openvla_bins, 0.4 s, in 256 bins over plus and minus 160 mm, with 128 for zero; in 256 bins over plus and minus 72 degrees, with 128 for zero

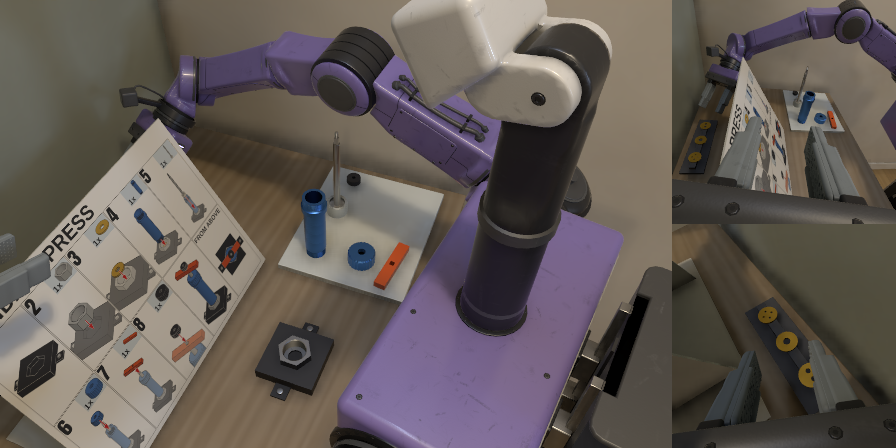R -345 -64 1090, -56 82 11, -68 -54 49, 46. L -331 37 683, 50 -40 77, 85 38 -35, 42. Base. Camera 871, -1 -67 -74

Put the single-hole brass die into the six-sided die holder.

112 147 127 124 125 132 125 128 128 128 128 128 128 113 128 128 128
